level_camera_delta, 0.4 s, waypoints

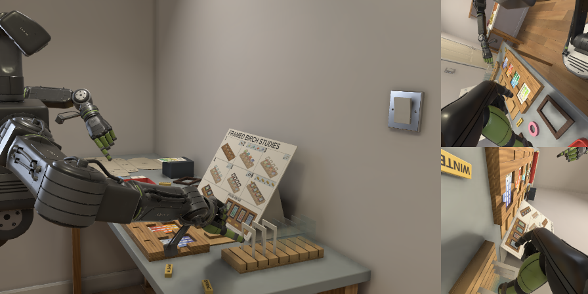R 34 386 1056, 75 53 39, -45 -1 89, 52, tips 15 1 125, 15 93 126, 6 43 74, -10 40 66, -22 39 60. L -389 289 1536, 41 90 16, -35 -1 94, 64, tips 15 7 124, 15 -100 125, 6 -44 75, -10 -40 66, -22 -39 59. Base. Camera 461, 0 16 99, 100 -3 0

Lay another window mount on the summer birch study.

R518508477502499496499t500500500i500500500m500500500r500500500l500500500 L500500500500500500499t500500500m500500500r500500500l500500500 B500500500
